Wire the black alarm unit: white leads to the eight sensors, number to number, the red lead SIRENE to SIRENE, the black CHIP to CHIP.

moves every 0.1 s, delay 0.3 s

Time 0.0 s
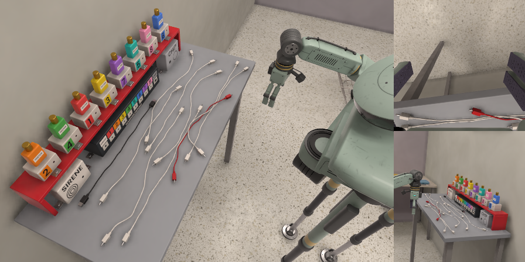C553 R577703447500600500445500417120e661672429

hold
R500497500
R500490500e500491500
R500482500e500482500
R500478500e500478500
R500479500e500479500
R500482500e501481500
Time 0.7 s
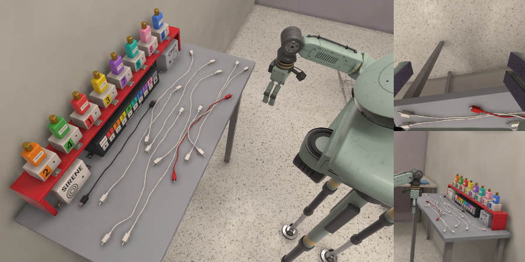C553 R577700447500600500445500417120e661671429

R500489500e501487500
hold
hold
hold
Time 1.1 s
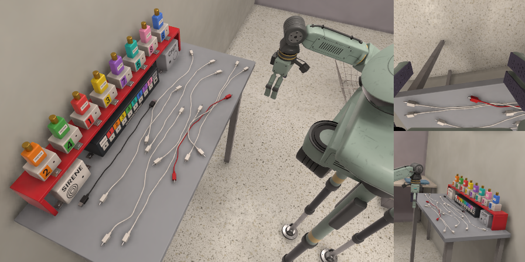C553 R577691447500600500445500417120e661662429

hold
hold
R500497497502494504500
R499494494504487507500
R499493493504485509500e512511493
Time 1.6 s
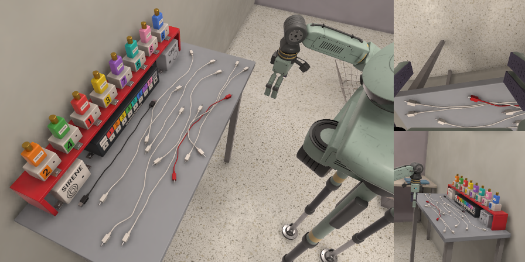C553 R577691447500600500445500417120e661660429

R499494493503485509500e514506488
R499494493502485509500e513510491
R499494493502485509500e512512492
R498494493501485510500e512511490
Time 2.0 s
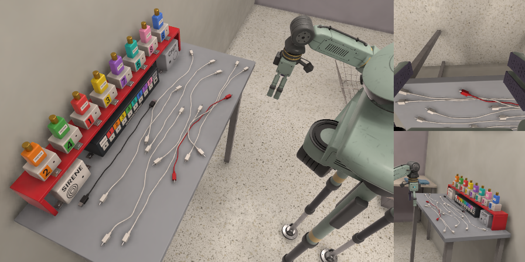C553 R577689445491599504458499409120e664665428

R498493493501485510500e509515495
R499493493501485509500
R499494493500485509500
R499494492499485510500
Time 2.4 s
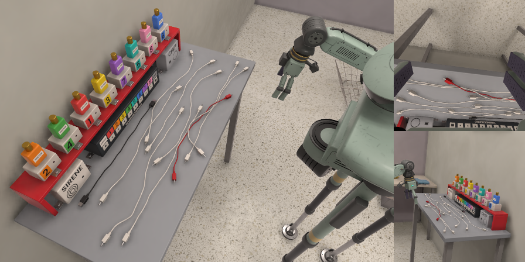C553 R577686442476597503480498402120e670669424

R499494492498487509500
R499496496499492505500
R499499499
hold
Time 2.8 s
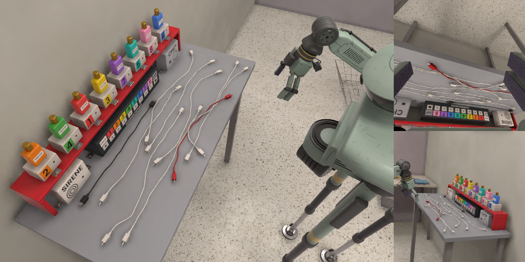C553 R576683439462592496503497400120e671679426

hold
hold
B506505495
B515512486
B526520476
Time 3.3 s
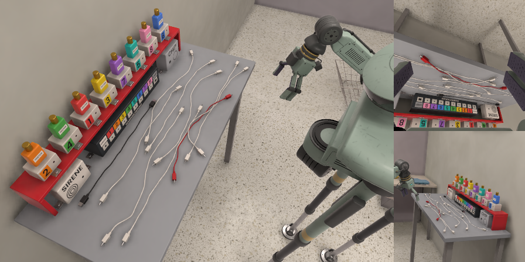C553 R576682438458591493510497401120e671683427

B535527469
B542532463
B545534460
B546535459
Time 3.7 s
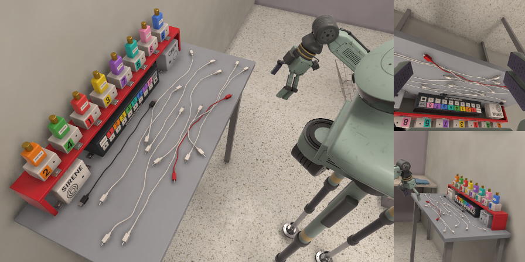C553 R572682440458591494506497400120e667683426

B543533461
B539529465
B531523472
B520516481
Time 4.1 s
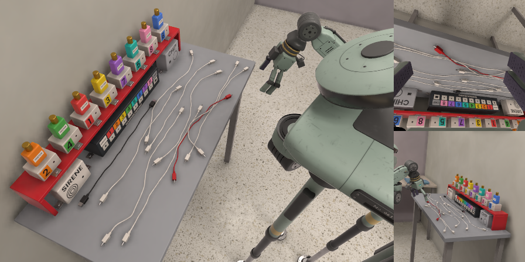C553 R562682446458591499496496400120e653683422

R503499499500500501500 B510508490
hold
R501500500
hold
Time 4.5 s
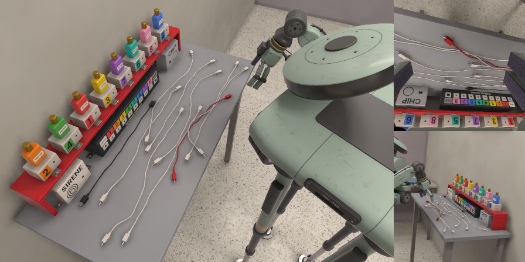C553 R552682453458591503485496401120e642683420

hold
hold
hold
hold
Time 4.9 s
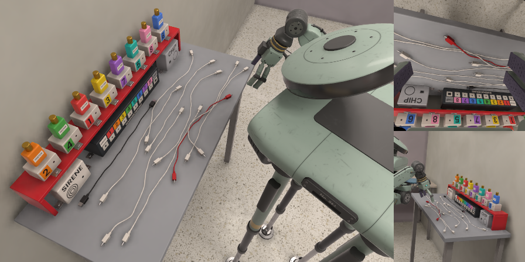C553 R553682454457590503485496401120e642683420

Re497510510
Re493515518
R499501501500501500460e492516519
R493502502500506499460e497499506
R486504503500512498460e500483496
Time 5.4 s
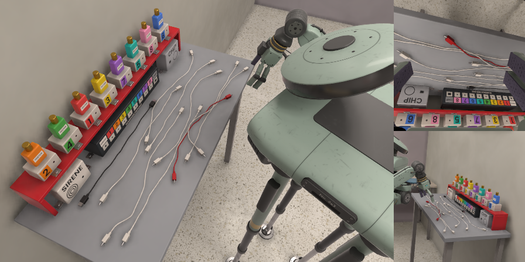C553 R552682453457590503485496401120e642685422

R482505505500516498460e498475495
R480506506500518498460
R479506506499519498460
R479506505499519498460
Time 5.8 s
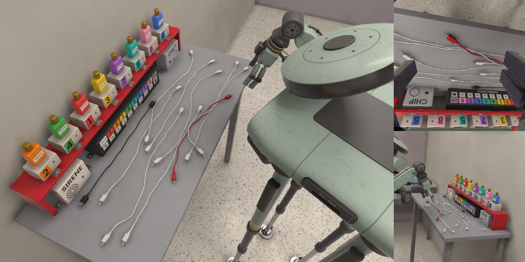C553 R549683454459591507476497403109e640685425

R479505506499519498460
R479505506499518499460
R479506506500518499461e486474507
R480506505499518498500e483474509
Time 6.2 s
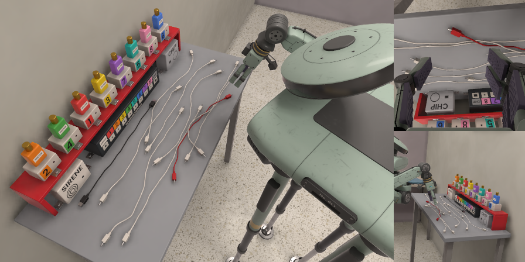C553 R540686457466593516450497413073e637673425

R479505505499519498500e480479516
R479505505499519499500e476489525
R480505506499519499500e474496530
R480506506498519499500e472498531
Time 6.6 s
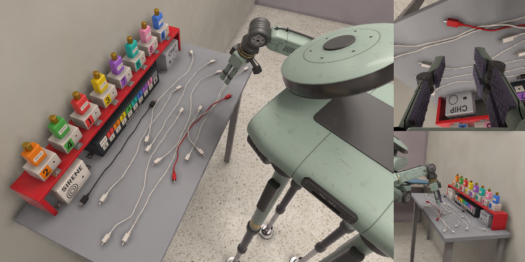C553 R531688459474594523428498431036e631661428

R479506505498518499500e470500531
R479506505498519499500e467502531
R480505505498519499500e468501527
R479505505498518500500
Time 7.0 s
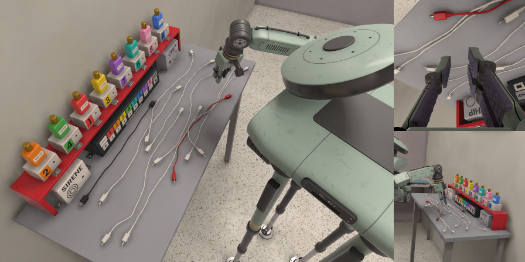C553 R523690462483595527413498451024e619657440

R479506505499518500500e472487511
R480506505499518500500e469496515
R479506505498519500500e469497515
R479506505498519500500e471493510
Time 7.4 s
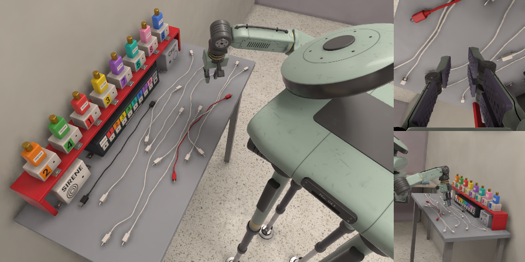C553 R513693464493596527402498481024e605656451

R480505505498518500500e470499512
R479505505498518500500e470505514
R479506505498519501500
R479506505498519501500
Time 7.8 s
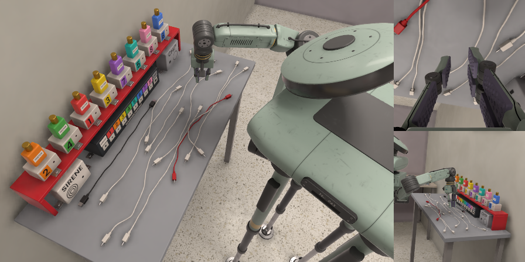C553 R504696466501597525400499509024e592653457

R479506504498519501500
R479506504498518501500
R480507505498518501500
R480508505498518502526e477512509
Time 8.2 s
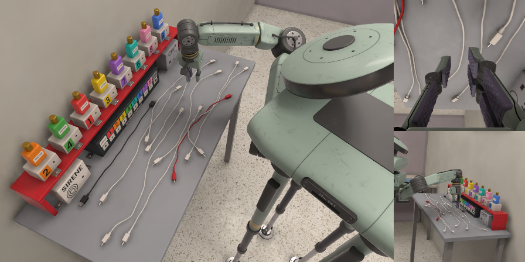C553 R495698468508598520407500537024e579653461

R480509505498518502500e477515510
R480510505499518502500
R481510504499513501500
R481510504500507501500
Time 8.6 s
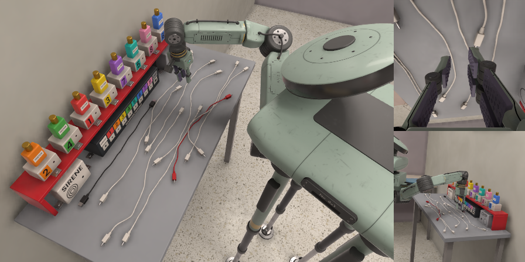C553 R486701470511598514421500561026e569654463

R488507503500503501500
R496502501
hold
hold
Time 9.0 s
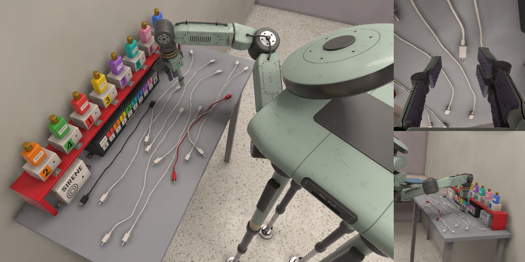C553 R477706472512599510435500576050e559657465

R500506500500500500474
R500513500
R501520500500499500500
R501523499
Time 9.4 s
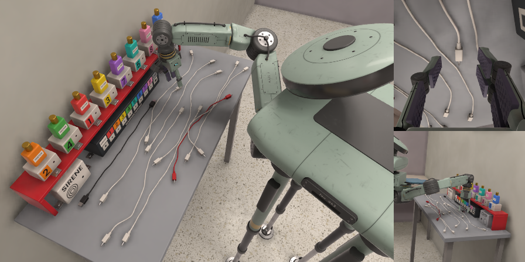C553 R476706473512599510435500576050e559658466

R500518499
R500513500
R500507500
R500502500
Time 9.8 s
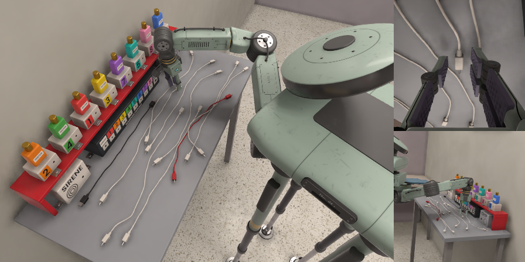C553 R477714473512599510435500576028e559662467

hold
R500500500500500500476
hold
hold
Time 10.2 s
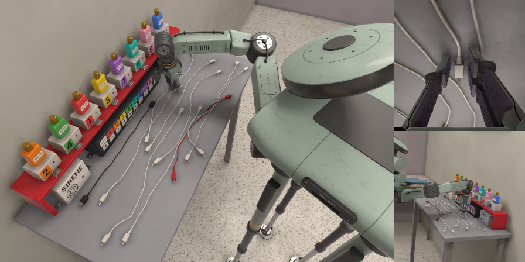C553 R477718473512599510435500576025e559663468

hold
hold
hold
hold
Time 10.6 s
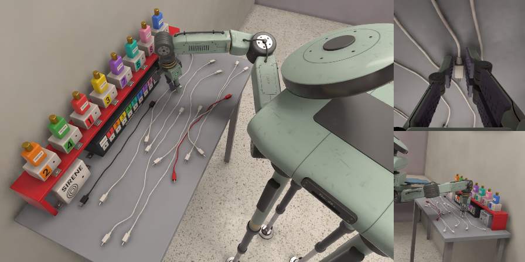C553 R477718472512599510435500576014e560663468

hold
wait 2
R500493500500498500500e501495498
R500486500500496500500e502491496
R500486500501490500500
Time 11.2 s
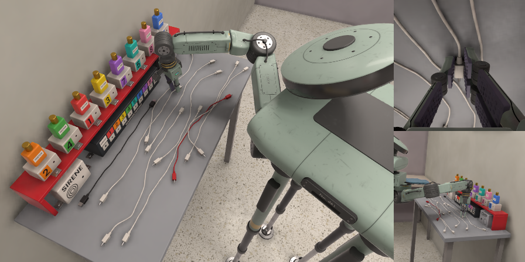C553 R477718472512599510435500576013e559663468

R500491501501484500500
R500493501500481500500
R500493500499480500500
R500493499500480500500
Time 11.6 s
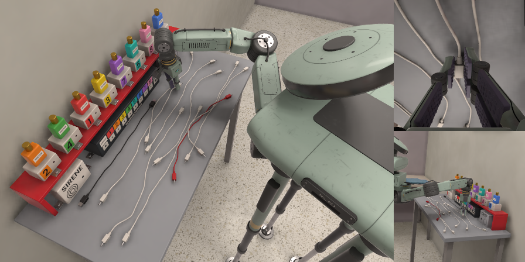C553 R476713472511599512429500570013e560661467

R499493499500480500500e504499500
R499493499500481500500
R499493498500481500500
R499494498500481500500
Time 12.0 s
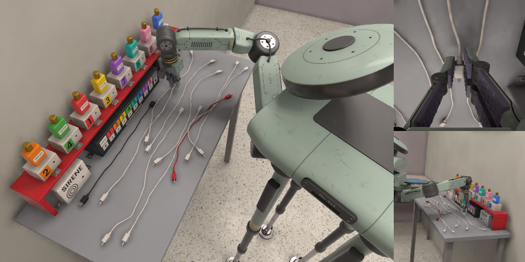C553 R476710473507599514411500546013e562662468

R499494497500481500500
R499494496500481500500
R498495495500481500500e502501500
R498496494500481500500
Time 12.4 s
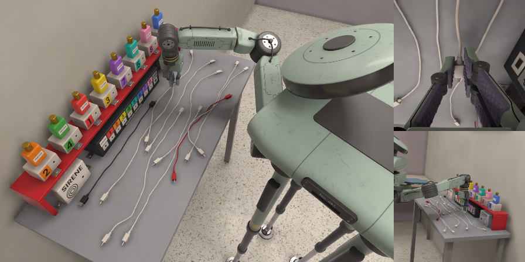C553 R476707472502599515402500519013e563663468

R498496494500481500500
R497497494500481500500
R497498494500481500500
R497499493500480500500
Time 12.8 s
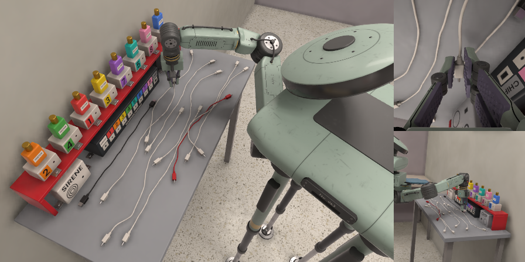C553 R475705470498599516401499490013e565664468

R497499493500481500500e501503501
R497500493500481500500
R497500493500481500500
R496501494500480500500
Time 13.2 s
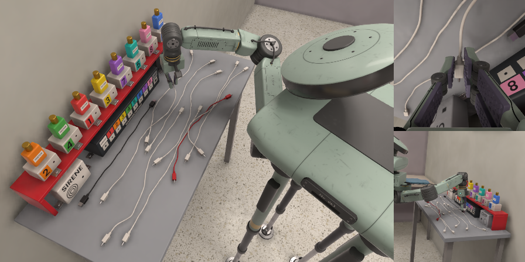C553 R474704467493599514408499461013e565667469

R495501495500480500500
R494502496500481499500
R494503497500481500500e496506502
R494504498500481500500e498507502
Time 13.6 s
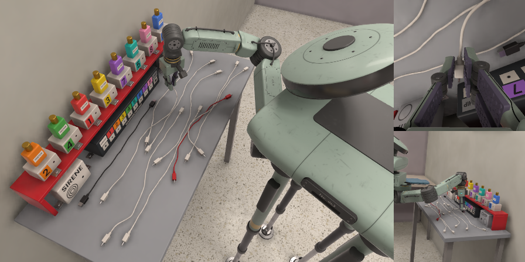C553 R473704464489599512423499436013e565670470

R494505499500481500500e497508502
R489509502500486500500
R483513505500490500500
R480511507500494500500
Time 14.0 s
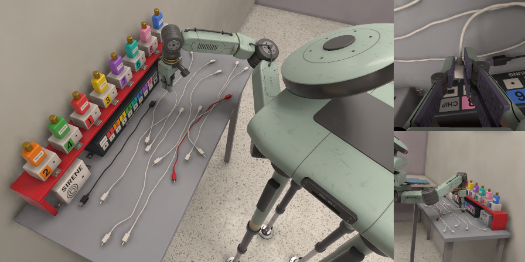C553 R470705463487599508445500416013e563673471

R481507508
R488503505
R496501501
hold
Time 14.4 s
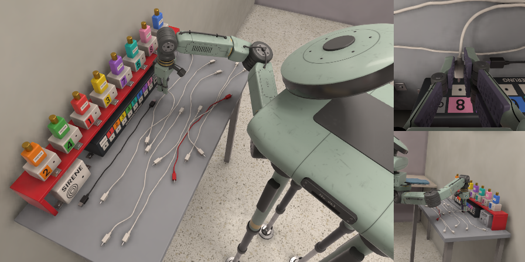C553 R464710464486599506460500408013e558677472

hold
hold
R499500501
R498500501
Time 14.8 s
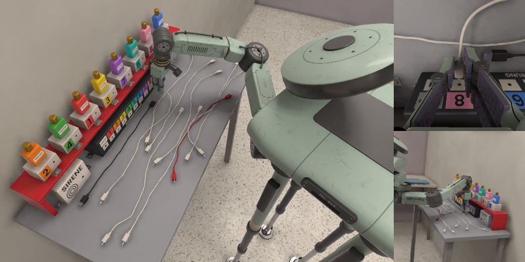C553 R461710466486599506460500408013e555677472

R496500501
R496500502
R496500502
R496500502
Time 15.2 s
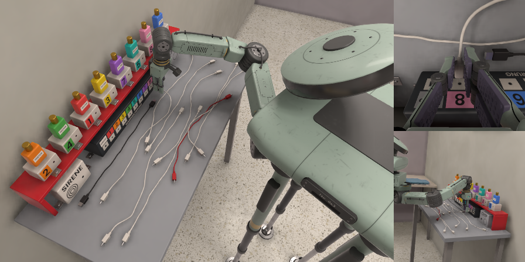C553 R460711466486599506460500408013e555677472

R495500502501500500500
R495500503
R495500503
R494500503
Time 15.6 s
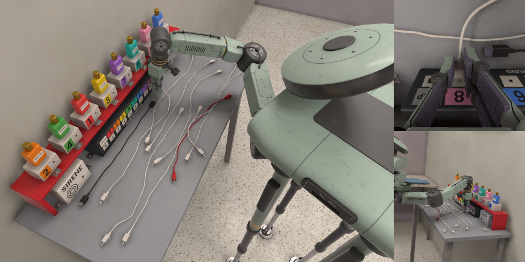C553 R458711466486599506460500408013e553677472

R494500504
R493500504
R492500505
R492500505
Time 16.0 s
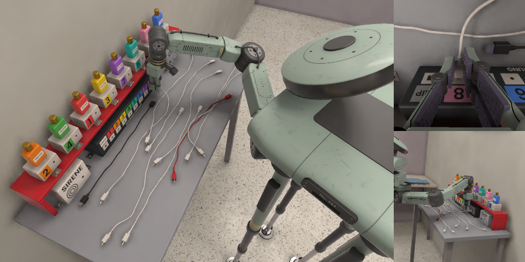C553 R457710467487599506460500408013e551677471

R492500505
hold
hold
R496500503e504497500
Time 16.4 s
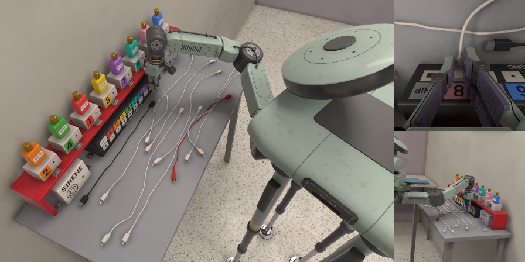C553 R456710468488599506461500408013e549677471

R499500501501501503512
R500500501
hold
hold
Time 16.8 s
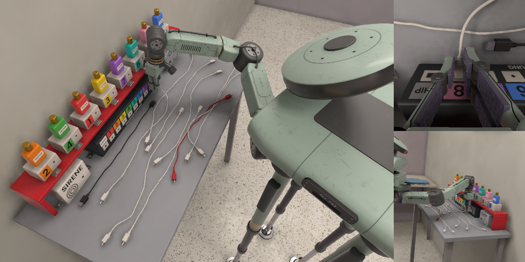C553 R456710468488599506461500408013e549676471

R501499500500500500503
R503493499
R506486497500501500500
R508486496500508500500
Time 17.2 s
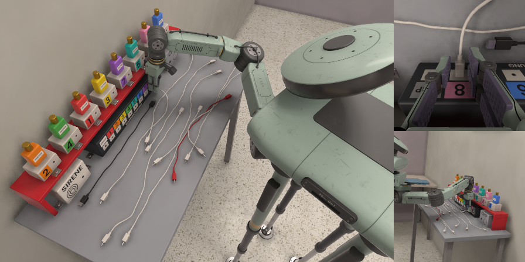C553 R456710468486599506460500408026e551676471

R508490496500514500500
R508494497500518500500
R509495497500518500500e506488497
R509495496500518500500
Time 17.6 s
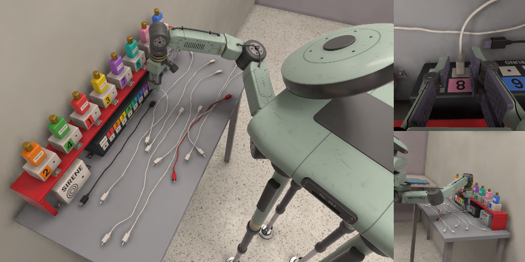C553 R458705467486599507453500412028e552674471

R508495495500518500500
R505496493500519500500
R502498492500518500500
R499499490500518500500
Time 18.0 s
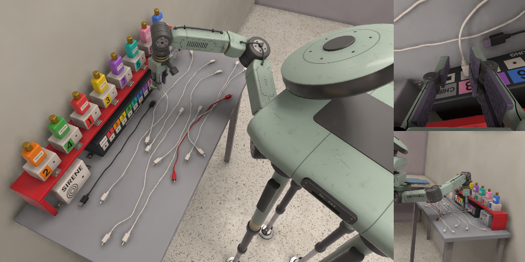C553 R462703465488599511431500428028e555670470

R497500490500518500500
R495501491500518500500e491490496
R494502492499518500500e489489495
R493502493499518500500
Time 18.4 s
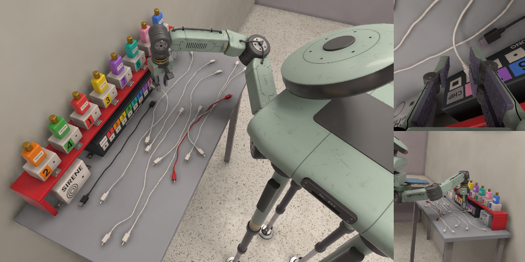C553 R463702461492599514413500450028e554667469

R493502493500518500500
R493502493500518500500
R493502493500518500500
R493503493500518500500
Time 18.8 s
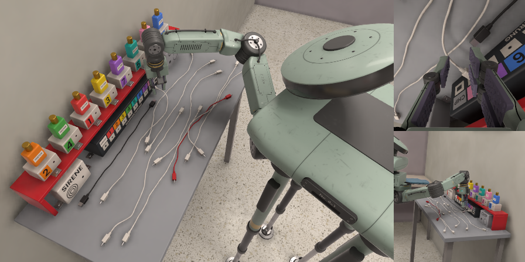C553 R460703458496599515403500476028e549663467

R493503493500518500500
R493502493500518500500e488493494
R493502492500519500526e488493494
R492502493500519500500e488495495
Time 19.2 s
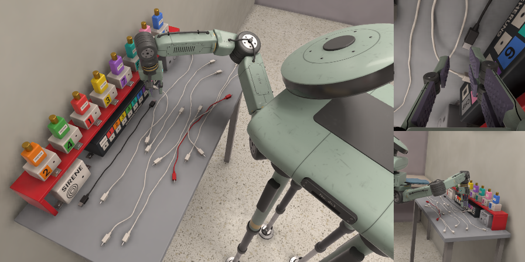C553 R457704455501599516400500503028e544661465

R492503493500517500500e488496495
R491504491500512500500
R489504490500508500500
R492502493
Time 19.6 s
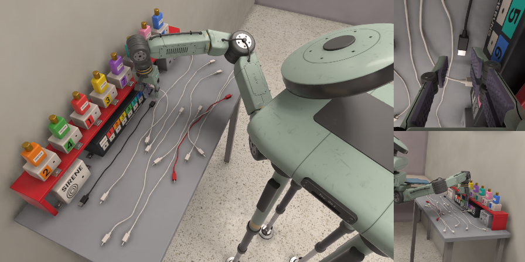C553 R454705452505599515405500531036e538658463

hold
R493502497500499501500
hold
hold
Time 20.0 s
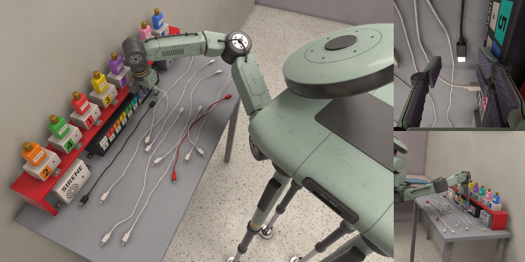C553 R452706449507599515409501542051e534658461

R493501498499498500478
hold
hold
hold
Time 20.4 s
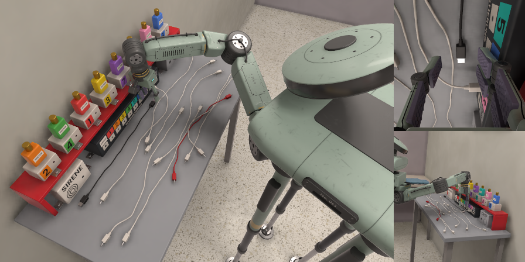C553 R452706449506599515409500542050e534658462

hold
R501500500
hold
hold
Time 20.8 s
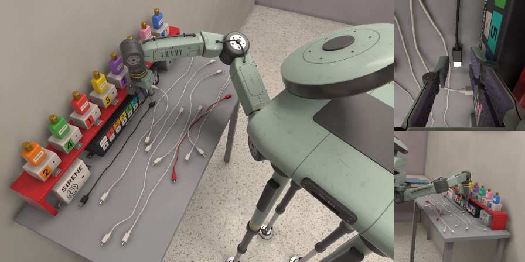C553 R450706448506599514409500541029e533658461

hold
R501506500500500500495
R501513500501499499500
R501519500
R501521499500499500500
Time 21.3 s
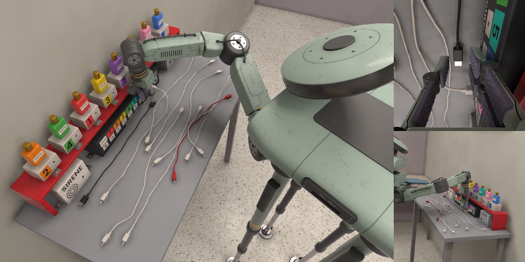C553 R450707448506599514409500541029e533658461

R501518500
R501513500
R500507500e501500500
hold
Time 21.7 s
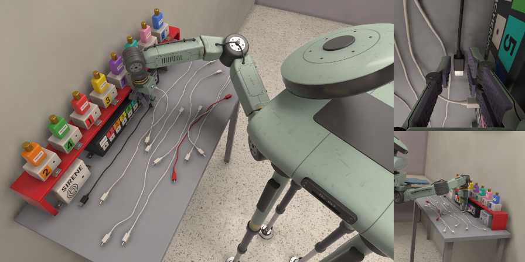C553 R451715448507599515408500539024e533662463

hold
R500500500500500500476
hold
hold
